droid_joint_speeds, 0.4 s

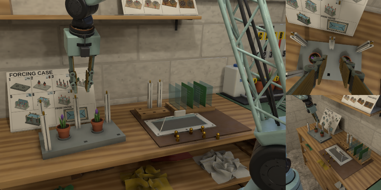R joints 1 17 105 -16 42 46, 782 -69 259, 28 -19 -94, -58 -81 -1, 38. Torso joints 17. Camera 74 658 550, 47 -83 -32, -87 -49 1

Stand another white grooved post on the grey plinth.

[0.35, -0.06, 0.08, 0.11, -0.08, -0.37, 0.79, 0.000]
